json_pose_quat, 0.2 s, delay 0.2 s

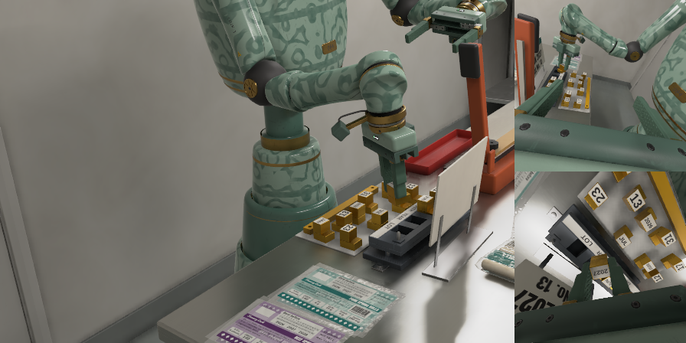R 458 -297 103, 7 8 -99, -85 53 -2, 25. L 370 61 287, -20 -95 -25, -98 19 7, 110. Base. Camera 973 -1316 617, -59 72 -38, 79 60 -8
{"right": {"position": [0.458, -0.297, 0.103], "rotation": [0.052, -0.484, 0.873, 0.018], "gripper": 0.025}, "left": {"position": [0.370, 0.061, 0.287], "rotation": [0.490, 0.520, -0.596, 0.367], "gripper": 0.110}, "base": [0.000, 0.000, 0.000]}

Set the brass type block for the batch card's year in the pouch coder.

{"right": {"position": [0.477, -0.288, 0.104], "rotation": [0.063, -0.114, 0.990, 0.050], "gripper": 0.000}, "left": {"position": [0.370, 0.062, 0.287]}}
